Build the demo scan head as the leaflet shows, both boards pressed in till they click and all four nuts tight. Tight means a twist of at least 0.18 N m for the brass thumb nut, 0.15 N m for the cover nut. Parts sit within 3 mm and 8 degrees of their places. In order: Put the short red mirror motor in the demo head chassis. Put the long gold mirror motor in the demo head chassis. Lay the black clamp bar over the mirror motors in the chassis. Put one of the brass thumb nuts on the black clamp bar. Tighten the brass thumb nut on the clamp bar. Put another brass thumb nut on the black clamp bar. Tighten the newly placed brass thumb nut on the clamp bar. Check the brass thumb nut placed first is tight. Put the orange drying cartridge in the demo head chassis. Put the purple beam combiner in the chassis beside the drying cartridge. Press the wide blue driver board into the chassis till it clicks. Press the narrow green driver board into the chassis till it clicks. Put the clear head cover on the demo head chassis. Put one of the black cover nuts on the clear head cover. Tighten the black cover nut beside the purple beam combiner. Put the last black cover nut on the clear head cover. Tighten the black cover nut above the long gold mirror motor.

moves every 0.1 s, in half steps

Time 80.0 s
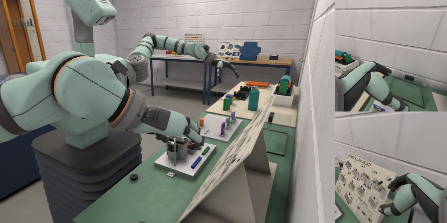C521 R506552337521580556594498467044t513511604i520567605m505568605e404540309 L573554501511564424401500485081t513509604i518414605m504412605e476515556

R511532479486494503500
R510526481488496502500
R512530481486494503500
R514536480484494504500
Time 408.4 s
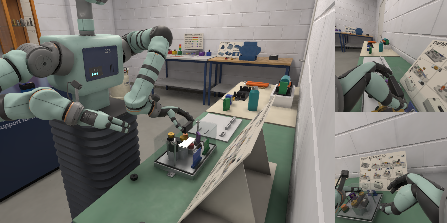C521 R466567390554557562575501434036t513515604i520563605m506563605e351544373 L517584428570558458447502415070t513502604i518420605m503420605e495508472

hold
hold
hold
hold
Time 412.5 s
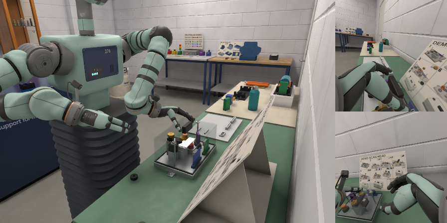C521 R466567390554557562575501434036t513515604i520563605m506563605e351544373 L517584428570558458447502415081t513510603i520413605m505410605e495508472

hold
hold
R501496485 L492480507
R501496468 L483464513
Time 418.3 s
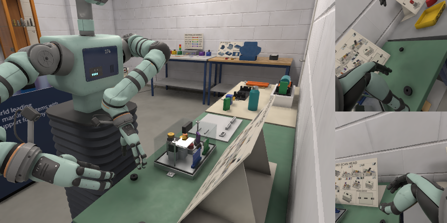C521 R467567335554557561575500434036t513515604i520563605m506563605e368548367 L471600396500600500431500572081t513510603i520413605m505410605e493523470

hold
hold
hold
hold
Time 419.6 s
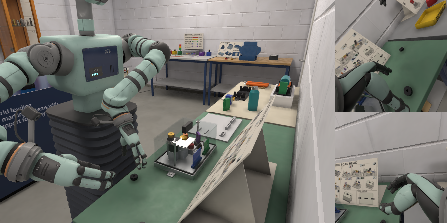C521 R467567335554557562575500434036t513515604i520563605m506563605e367548367 L471600396500600500431500572081t513510603i520413605m505410605e493523470

hold
hold
hold
L499510503t500492501i500503500m500504500e498522501
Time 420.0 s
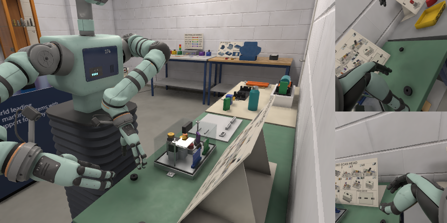C521 R467567335554557561575500434036t513515604i520563605m506563605e367548367 L471600396500600500431500572081t513510603i520413605m505410605e493523470

L499526503t500487501i500509500m500510500e500540504
L501538504t500485501i500510500m500512500e495544504
L500544504t500488500i500507499m500512500
L499542503t500488500i500508499m500512500
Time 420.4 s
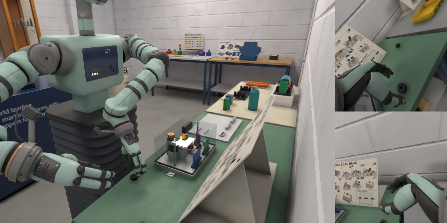C521 R468567335554557561575500434036t513515604i520563605m506563605e367548367 L471609396500600500431500572057t513494605i520424605m505424605e492531470

L499536503t500494500i500511500m500512500e491540503
L499530503t500498500i500506500m500503500e494542507
L499522503t500494500i500501500m500501500e494534507
L500510504t500499500i500502500m500502500
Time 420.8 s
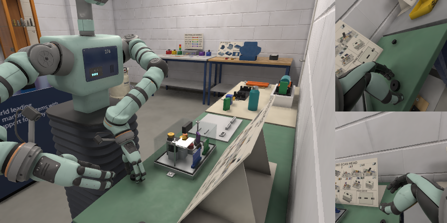C521 R467567335554557561575500434036t513515604i520563605m506563605e367548367 L470616396500600500431500572044t513487605i520432605m505431605e490539471

Li500502500m500502500
L499498503t500495499i500506499m500505499
Lt500501500i500501500m500501500
Lt500495500i500502500m500503500
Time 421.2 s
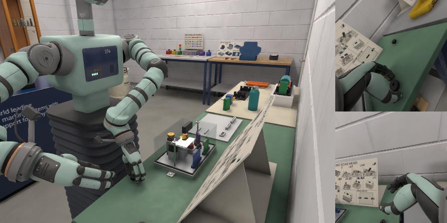C521 R467567335554557561575500434036t513515604i520563605m506563605e367548367 L470616396500600500431500572037t513485604i520436605m505435605e490540471

Lt500501500i500499500m500501500
Lm500501500
hold
hold
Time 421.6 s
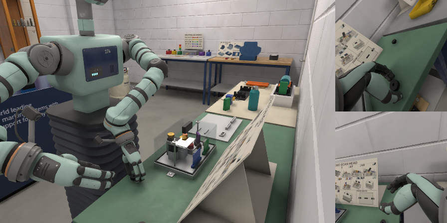C521 R467567335554557562575500434036t513515604i520563605m506563605e367548367 L470616396500600500431500572038t513486604i520435605m505435605e490540471

hold
hold
Lt500499500i500501500m500501500
Lt500495500i500505500m500505500
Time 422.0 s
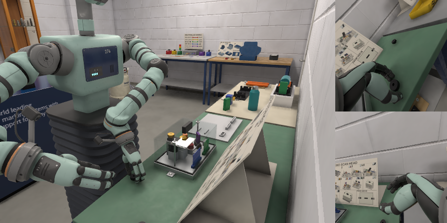C521 R467567335554557562575500434036t513515604i520563605m506563605e367548367 L470616396500600500431500572037t513485604i520435605m505436605e490540471

hold
Li500504500m500505500
Lt500496500i500504500m500505500
Lt500496500i500504500m500505500
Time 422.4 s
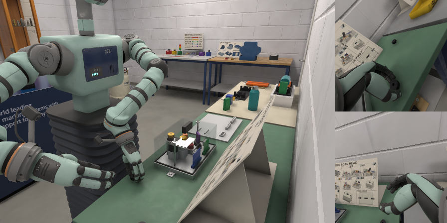C521 R467567335554557562575500434036t513515604i520563605m506563605e367548367 L470616396500600500431500572026t513480604i520441605m505442605e490540471

Li500504500m500505500
Lt500496500i500504500m500505500
Lt500501500i500504500m501500500
Li500504500m500499500
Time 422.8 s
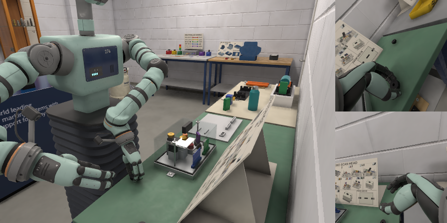C521 R467567335554557561575500434036t513515604i520563605m506563605e367548367 L470616396500600500431500572022t513479605i520445605m506445606e490540471

Lt500498499i500499500m500502499
Lt501492499i500500499m500504499
Lt501490498i500501499m500505498
Lt500494499m500503499e493488492
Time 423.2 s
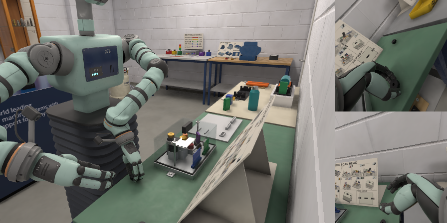C521 R467567335554557562575500434036t513515604i520563605m506563605e367548367 L470616396500600500431500572020t513477604i520445605m506446605e490540471

Lt500494499i499503500m500504499e488468485
Lt500493499e482460481
L499488503m500505498e486464484
L499472503t500492498e500472496
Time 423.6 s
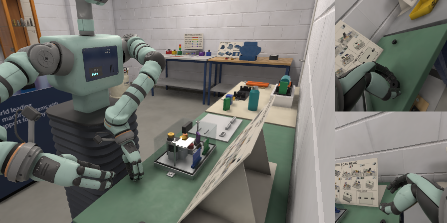C521 R467567335554557562575500434036t513515604i520563605m506563605e367548367 L470615396500600500431500572020t513478605i520445605m506446605e488532468

L500460506500502500500i500503499
L502458512
L503462520500504500500t500491498i500504499
L501466532500510500500
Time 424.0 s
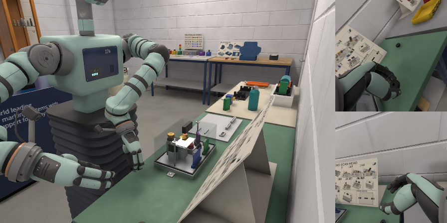C521 R467567335554557562575500434036t513515604i520563605m506563605e367548367 L471607399500600500433501575019t513477604i520446605m506446605e492525469

L502468540500512500500t500490497i499504499m499506498
L505470541500510500500
L506472540500510500500
L506472538500510500500
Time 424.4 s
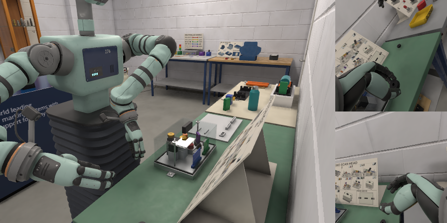C521 R467567335554557562575500434036t513515604i520563605m506563605e367548367 L472601408500600499440501580019t513477604i520446605m505446605e499517474

L507472536502510499500
L508476533503510501500
L510476533501510502500
L511474536500510500500
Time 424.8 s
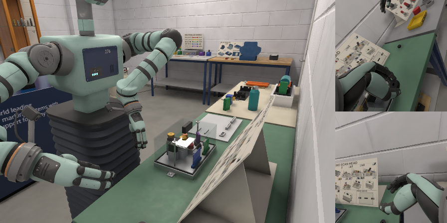C521 R467567335554557562575500434036t513515604i520563605m506563605e367548367 L474595415500600499446501584019t513477604i520446605m505446605e505511479

L513474536502510499500
L514478531502508499500
L513480529500508500500e523486528
L516478532500510500500e528490534
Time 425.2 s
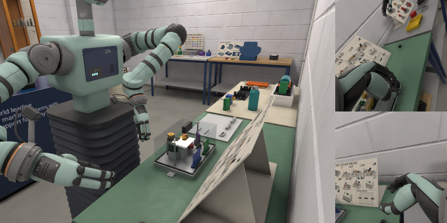C521 R467567335554557562575500434036t513515604i520563605m506563605e367548367 L477591421500600499452501588019t513477604i520446605m505446605e510506485

L521478533500510500500e527482537
L523478532500510500500e525480538
L524480530500510500500
L522484526503508501500
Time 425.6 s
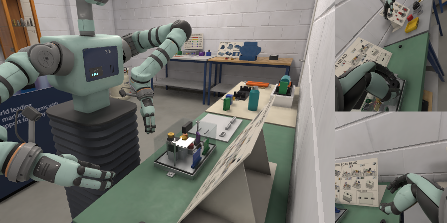C521 R467567335554557562575500434036t513515604i520563605m506563605e367549367 L483587428500600499459501591019t513477604i520446605m505446605e516502494

L524482525503508501500
L529482527500510500500
L534484528500510500500
L530486523500508500500
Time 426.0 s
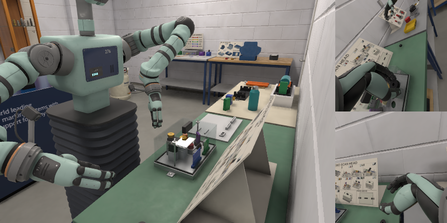C521 R467567335554557562575500434036t513515604i520563605m506563605e367549367 L489584433500600500466500594019t513477604i520446605m505446605e520499503

L529486519500508500500
L532488522500510500500
L536488523500510500500
L536488523500510500500
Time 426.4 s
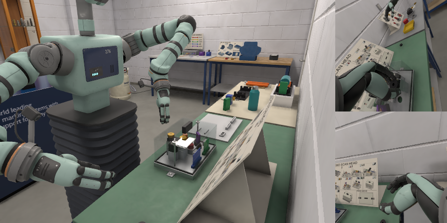C521 R467567335554557562575500434036t513515604i520563605m506563605e367549367 L497582437500600500473500596019t513477604i520446605m505446605e523497512

L535490519500510500500t499490498
L534492517500508500500
L536492516500508500500
L541490519500510500500
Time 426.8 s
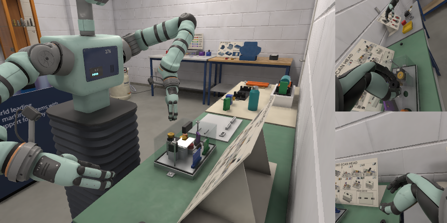C521 R467567335554557562575500434036t513515604i520563605m506563605e367549367 L505580440500600500480500598019t512477604i520446605m505446605e524494519

L543492518500510500500
L535494515500510500500
L535494515500510500500
L540494517502510499500
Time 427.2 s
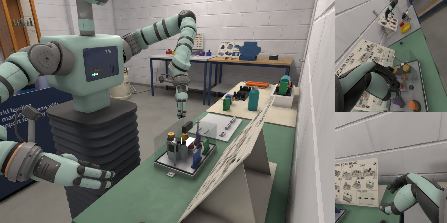C521 R467567335554557561575500434036t513515604i520563605m506563605e367549367 L514579444499600500488500599019t512477604i520446605m505446605e523491524

L542494516500510500500
L537494514500510500500
L537496514500510500500
L548494514499510498500e451442431
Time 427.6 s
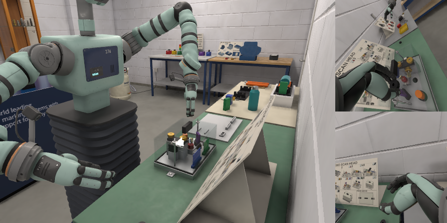C521 R468567335554557561575500434036t513515604i520563605m506563605e367549367 L523579446499600499496501600019t512477604i520446605m505446605e519482519

L551492515499510498500e467466452
L536496516502510499500e493496486
L522506513502506499500e506512500
L512518510500502500500e513522500
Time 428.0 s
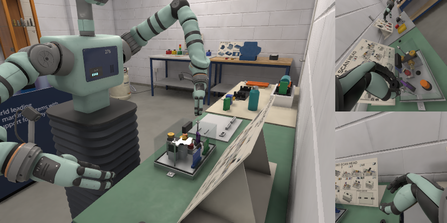C521 R467567335554557562575500434036t513515604i520563605m506563605e367549367 L531580449500600500502500600019t512477604i520446605m505446605e515479515

L504518505
L499508503
hold
hold
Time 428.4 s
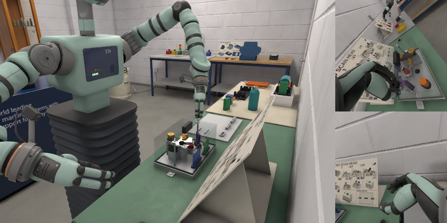C521 R467567335554557561575500434036t513515604i520563605m506563605e367549367 L531582449500600500502500600019t512477604i520446605m505446605e517481515

hold
hold
hold
hold
L499496503500502500500
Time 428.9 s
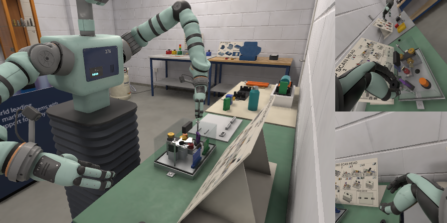C521 R468567335554557561575500434036t513515604i520563605m506563605e367549367 L531582449500600500502500600019t512477604i520446605m505446605e517481515

hold
L499498503
hold
Lt501490498i499505499
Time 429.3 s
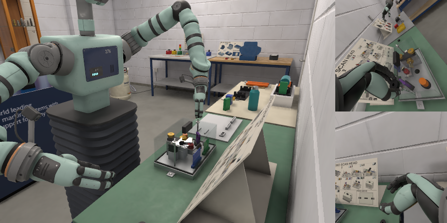C521 R467567335554557562575500434036t513515604i520563605m506563605e367549367 L531582449500600500503500600019t512477604i520446605m505446605e517481514

hold
hold
hold
hold
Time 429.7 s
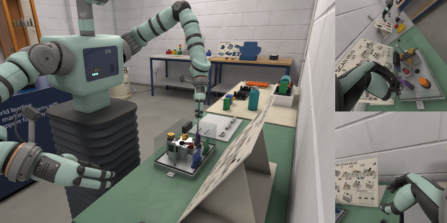C521 R467567335554557561575500434036t513515604i520563605m506563605e367549367 L531582449500600500503500600019t512477605i519446605m505446605e517481514

hold
hold
hold
hold
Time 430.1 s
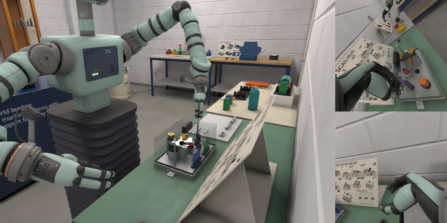C521 R467567335554557561575500434036t513515604i520563605m506563605e367549367 L531582449500600500503500600019t512477605i519446605m505446605e517481514

L499500503
L498502501
L498504501
L499504503
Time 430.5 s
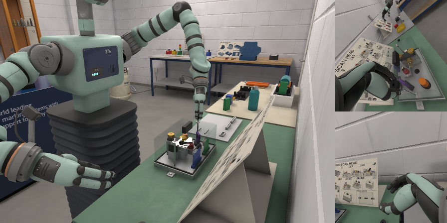C521 R467567335554557561575500434036t513515604i520563605m506563605e367549367 L531583448500600500503500600019t512477605i519446605m505446605e517482514

L501502502
L501500502
L500500504
L500500506
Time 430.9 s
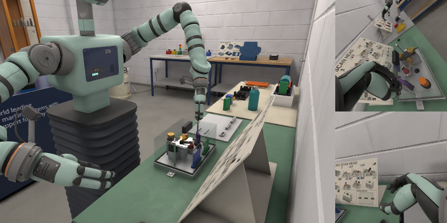C521 R467567335554557561575500434036t513515604i520563605m506563605e367549367 L531584448500600500503500600019t512477605i519446605m505446605e518483514

hold
L498500505
L495500504
L496500501
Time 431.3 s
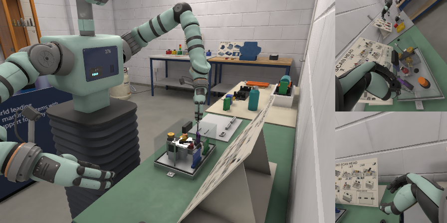C521 R467567335554557562575500434036t513515604i520563605m506563605e367549367 L531584449500600500503500600019t512477605i519446605m505446605e518483515

hold
L501498502
L501500504
L500502504
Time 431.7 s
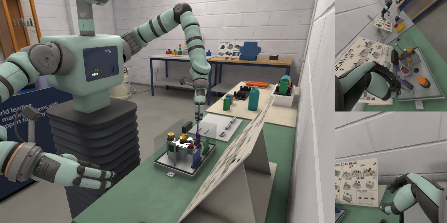C521 R467567335554557561575500434036t513515604i520563605m506563605e367549367 L531585449500600500503500600019t512477605i519446605m505446605e518483515

hold
hold
hold
hold
hold
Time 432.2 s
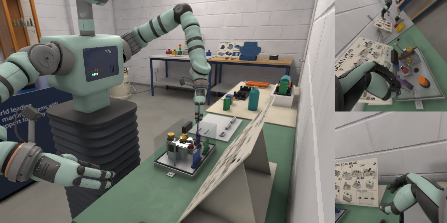C521 R467567335554557562575500434036t513515604i520563605m506563605e367549367 L531585449500600500503500600019t512477605i519446605m505446605e518484515

hold
L499500503
L499502503500508500500
L501500502499542498500e497510474
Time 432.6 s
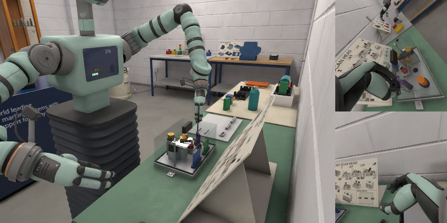C521 R467567335554557561575500434036t513515604i520563605m506563605e367549367 L531586448500600500510500599019t513477605i519446605m505446605e518484514

L501496502499578498500
L502496506500594500500e501532461
L502498506501598502500
L504498505502598499500
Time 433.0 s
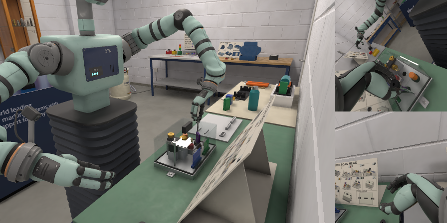C521 R467567335554557561575500434036t513515604i520563605m506563605e367548367 L531585448500600500572501569019t514477605i520445606m505446605e518490506

R500496504 L503496503499598498500
L503496503500598500500
L503498503500598500500
L503498501500598500500t498492498i500507498
